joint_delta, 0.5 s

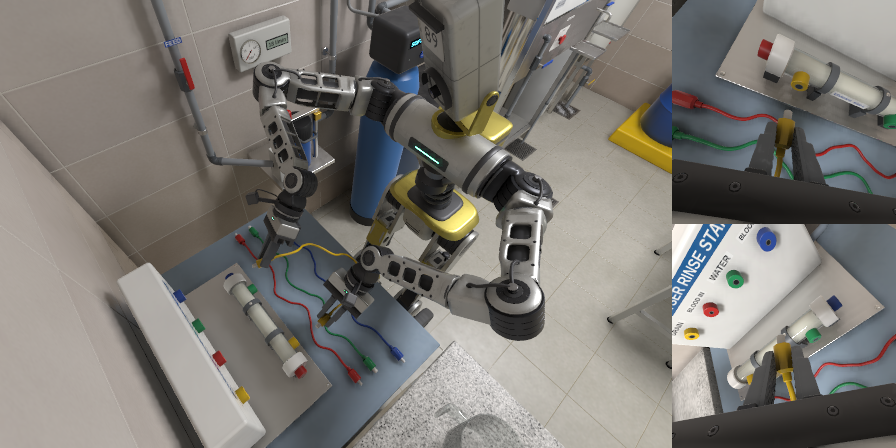R joints 105 37 -111 112 -128 58 117, 540 -97 184, 68 15 -71, -27 -86 -44, 19. L joints 100 28 -122 115 -140 62 116, 496 85 90, 65 -7 -75, 9 -98 16, 19. Torso joints 452. Base. Camera 693 303 911, -40 -42 -82, -76 65 4

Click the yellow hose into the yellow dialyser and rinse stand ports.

R476462501319602272269481 L462486489404473396443481 T502 B500500500
